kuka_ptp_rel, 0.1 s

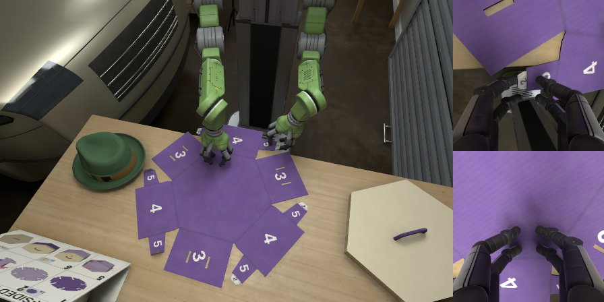R joints -18 5 48 42 143 109 -107, 559 -47 20, 10 0 -99, 0 -100 0, 24, tips 19 -20 146, 18 20 147, -18 21 146, -18 -20 146. L joints 6 -20 42 80 153 129 -138, 423 149 9, 0 -33 -94, 0 -94 33, 25, tips 18 19 146, 18 -22 148, -18 -20 147, -18 20 147. Torso joints 754. Base. Camera 1042 181 868, -52 -20 -83, -27 96 -6

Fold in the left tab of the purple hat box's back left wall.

R: GRIP(24.1)
L: PTP_REL {A1 -1.91, A2 -0.37, A3 0.60, A4 0.36, A5 -2.80, A6 0.16, A7 1.28}
L: GRIP(24.1)
